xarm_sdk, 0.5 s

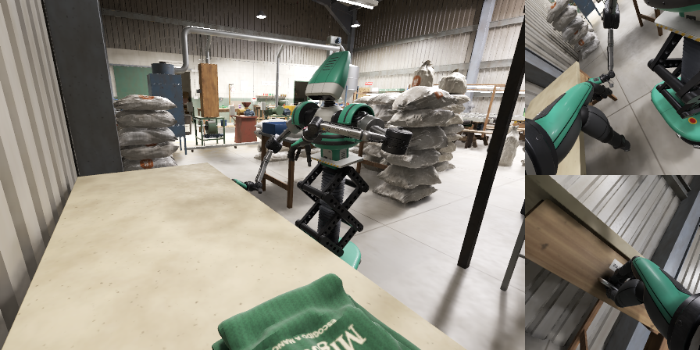R 587 -262 710, 89 0 -46, 46 0 89, 0, tips 14 41 123, 22 50 125, 4 53 123, -13 54 122, -27 57 109. L 334 137 962, -5 -3 -100, 1 100 -3, 96, tips 15 12 123, 21 -106 124, 4 -106 125, -13 -107 122, -28 -104 102. Base. Camera 1115 1126 1268, -47 -83 -29, -87 49 1
right.set_servo_cartesian([586.7, -262.0, 709.6, 117.6, 0.2, 90.0])
right.set_gripper_position(0)
right.move_thumb(14.1, 41.3, 123.2)
right.move_index(21.6, 50.1, 124.6)
right.move_middle(3.9, 53.4, 123.1)
right.move_ring(-12.6, 53.7, 121.9)
right.move_little(-27.2, 56.8, 109.3)
left.set_servo_cartesian([333.9, 137.1, 962.4, -178.5, -2.9, 179.6])
left.set_gripper_position(850)
left.move_thumb(15.3, 12.1, 123.0)
left.move_index(21.3, -105.8, 124.2)
left.move_middle(3.8, -106.3, 125.5)
left.move_ring(-12.7, -107.2, 121.6)
left.move_little(-27.9, -104.5, 102.0)
base.move(0.0, 0.0, 0.0)

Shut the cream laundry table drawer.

right.set_servo_cartesian([584.5, -262.3, 710.7, 117.7, 0.3, 90.0])
right.set_gripper_position(407)
right.move_thumb(15.2, 19.8, 124.3)
right.move_index(20.3, 82.2, 124.3)
right.move_middle(4.1, 81.9, 125.4)
right.move_ring(-12.2, 76.4, 120.8)
right.move_little(-27.2, 76.1, 109.3)
left.set_servo_cartesian([334.0, 137.2, 962.4, -178.5, -2.9, 179.6])
left.move_thumb(15.3, 12.7, 123.6)
left.move_index(21.2, -105.7, 124.8)
left.move_middle(3.8, -106.5, 125.4)
left.move_ring(-12.6, -107.1, 121.6)
left.move_little(-27.8, -104.7, 102.5)
base.move(0.0, 0.2, 0.0)
